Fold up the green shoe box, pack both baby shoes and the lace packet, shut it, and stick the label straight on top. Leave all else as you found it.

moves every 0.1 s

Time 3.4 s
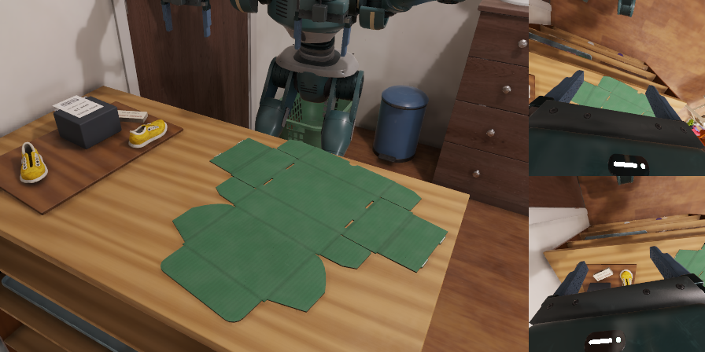C537 R449609564500600499593500463110e423548634 L538608528500600499593500463110e612566530

hold
R500497500 L500497500
R500491500e500491500 L500491500e500491500
R500482500e500482500 L500482500e500482500
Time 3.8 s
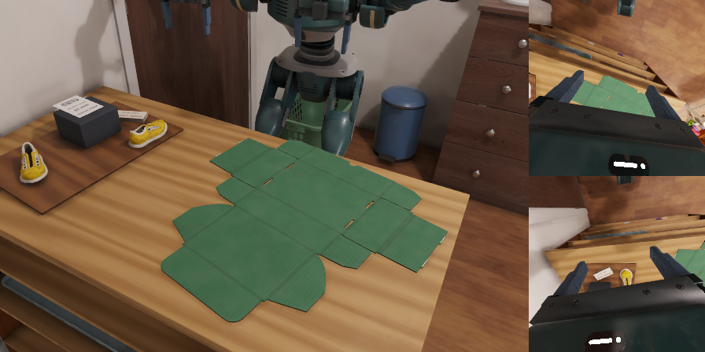C537 R449606564500600499593500463110e423547635 L538605528500600499593500463110e612565531

R500475500e500476500 L500475500e500476500
R500473500e501476501 L500473500e499476500
R500475500e501477500 L500475500e499477500
R500478500e500478500 L500478500e500478500
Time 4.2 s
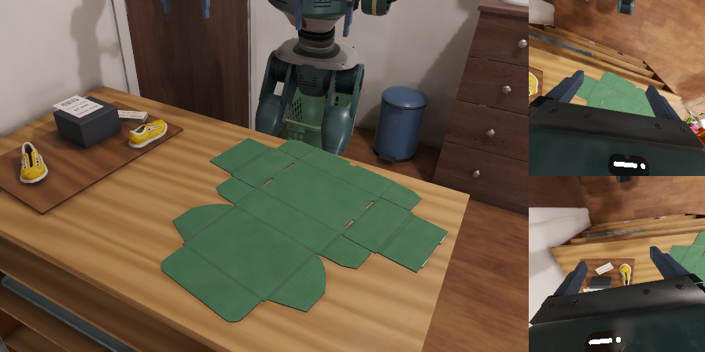C537 R449595564500600499593500463110e423537635 L538595528500600499593500463110e612555531

R500480500e499479500 L500480500e500479500
R500484500e499480499 L500484500e501480499
R500492500e499488499 L500492500e501488499
hold
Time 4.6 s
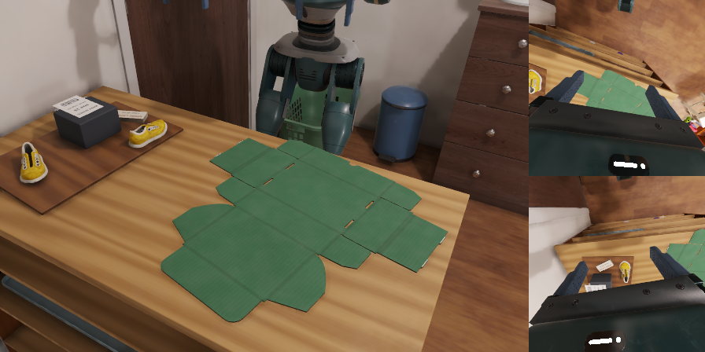C537 R449590564500600499593500463110e423529634 L538589528500600499593500463110e612547530

R500501500
L500500500
hold
hold
B500502500
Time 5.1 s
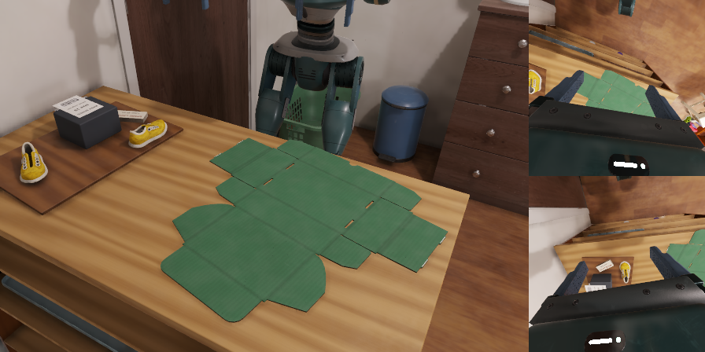C537 R449590564500600499593500463110e423530634 L538590528500600499593500463110e612547530

B501506499
B502511497
B504515496
B505519495
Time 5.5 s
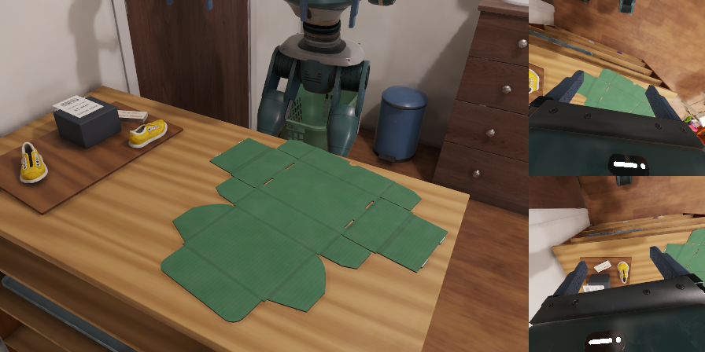C537 R453590562500600499593500462110e426529633 L541590525500600499592500462110e615547528

B505523494
B506528493
B507531493
B507533492
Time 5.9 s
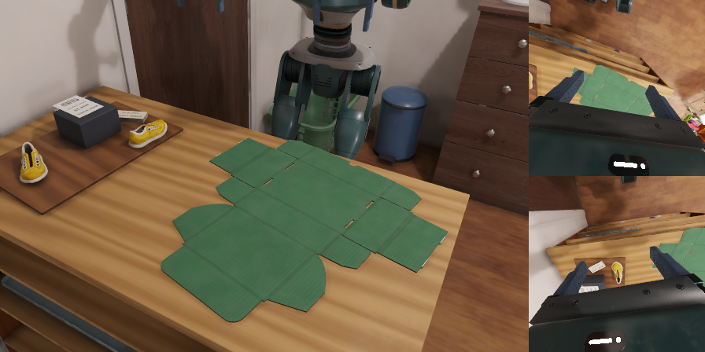C537 R461590557500600499592500460110e435529629 L549590518500600499592500460110e622547520

B508535491
B508538490
B509539491
B509539491
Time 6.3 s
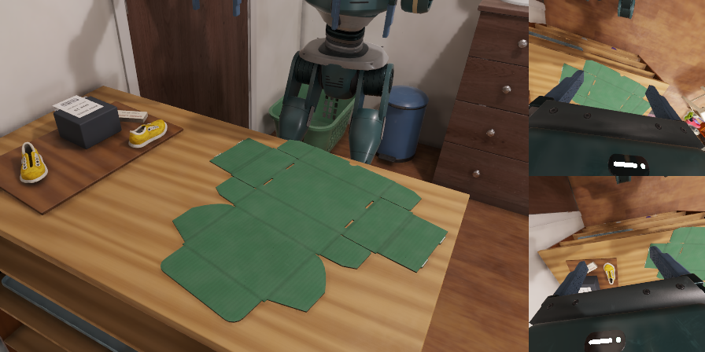C537 R473590550499600499591500458110e448529623 L559590509500600499591500458110e632547509

B509539490
B508540490
B508539490
B508537491
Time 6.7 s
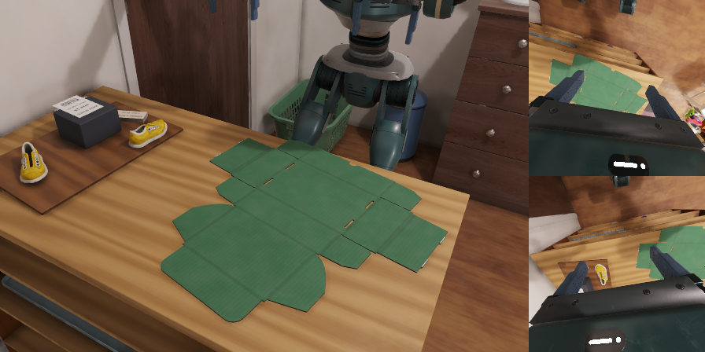C537 R484590543499600499589500455110e462529616 L569590499500600499589500455110e642547497

B508534492
B507531492
B506528493
B506526494
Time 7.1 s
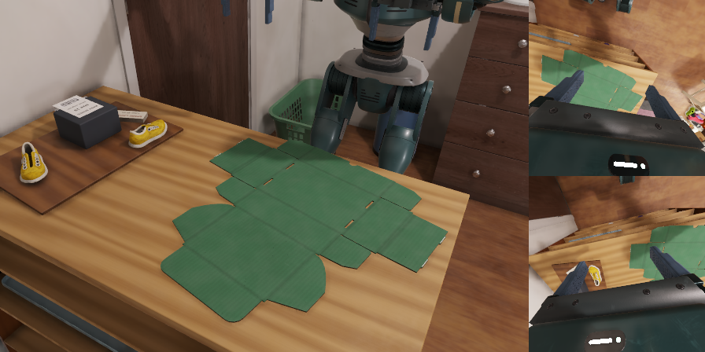C537 R493590537499600499588500453110e473529610 L577590491500600499588500453110e650547487

B505522495
B504518495
B503513496
B502509498
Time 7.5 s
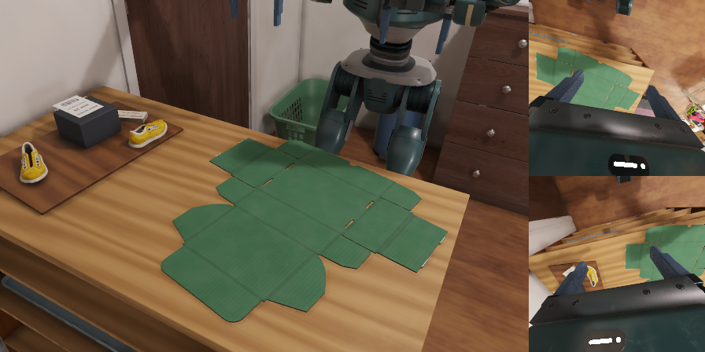C537 R497590533499600499588500452110e479529606 L581590487500600499588500452110e655547481

hold
hold
hold
hold
